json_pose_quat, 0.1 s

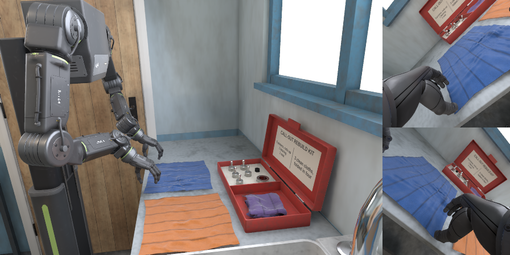R 244 -28 48, 6 0 -100, 100 1 6, 44, tips 13 11 104, 18 67 105, 4 67 105, -11 68 102, -23 70 91. L 251 189 48, 5 0 -100, -100 0 -5, 43, tips 12 -12 104, 18 -67 105, 3 -68 105, -11 -68 102, -23 -69 91. Base. Camera 348 -926 514, 8 96 -28, 99 -9 -5
{"right": {"position": [0.244, -0.028, 0.048], "rotation": [0.020, 0.703, 0.711, 0.019], "gripper": 0.044, "thumb": [0.013, 0.011, 0.104], "index": [0.018, 0.067, 0.105], "middle": [0.004, 0.067, 0.105], "ring": [-0.011, 0.068, 0.102], "little": [-0.023, 0.070, 0.091]}, "left": {"position": [0.251, 0.189, 0.048], "rotation": [0.018, -0.708, 0.705, -0.019], "gripper": 0.043, "thumb": [0.012, -0.012, 0.104], "index": [0.018, -0.067, 0.105], "middle": [0.003, -0.068, 0.105], "ring": [-0.011, -0.068, 0.102], "little": [-0.023, -0.069, 0.091]}, "base": [0.000, 0.000, 0.000]}

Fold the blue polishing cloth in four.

{"right": {"position": [0.242, -0.028, 0.044], "rotation": [0.031, 0.706, 0.707, 0.033], "gripper": 0.047, "thumb": [0.013, 0.009, 0.104], "index": [0.018, 0.070, 0.105], "middle": [0.004, 0.070, 0.105], "ring": [-0.011, 0.071, 0.102], "little": [-0.023, 0.072, 0.091]}, "left": {"position": [0.249, 0.189, 0.044], "rotation": [0.031, -0.708, 0.705, -0.031], "gripper": 0.047, "thumb": [0.012, -0.009, 0.104], "index": [0.018, -0.070, 0.105], "middle": [0.003, -0.070, 0.105], "ring": [-0.011, -0.071, 0.102], "little": [-0.023, -0.072, 0.091]}}
